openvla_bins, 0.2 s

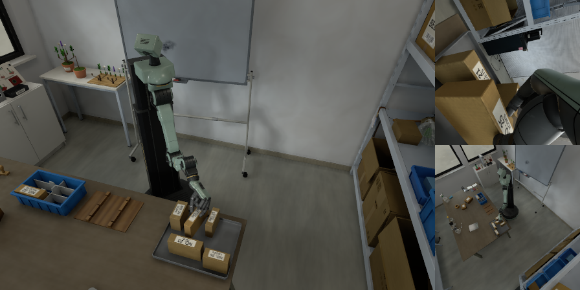R -107 352 1435, -31 95 6, 88 31 -37, 20, tips 19 28 149, 20 81 150, 8 54 76, -14 51 67. Base. Camera 1334, 2 -79 -62

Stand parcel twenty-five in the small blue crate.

127 104 110 128 128 128 12 128 128 128 128 128 128 128 128 128 128 128 128 128 128 128
